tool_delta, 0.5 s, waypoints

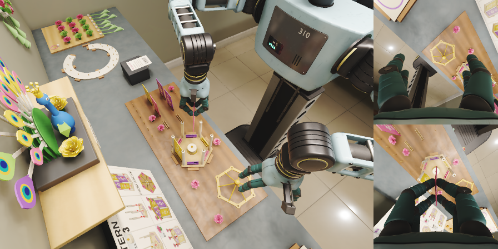R 21 520 413, 0 100 0, 99 0 -10, 0, tips 18 -6 131, 19 7 132, -19 8 131, -19 -5 131. L 211 539 167, 0 100 0, -98 0 18, 112, tips 19 66 131, 19 -66 131, -19 -66 131, -19 66 131. Base. Camera 789, 0 83 56, 100 0 0

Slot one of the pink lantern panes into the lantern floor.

R448574514500499543501t500512494i500481490m500484492r500515492 L500500500 B500500500
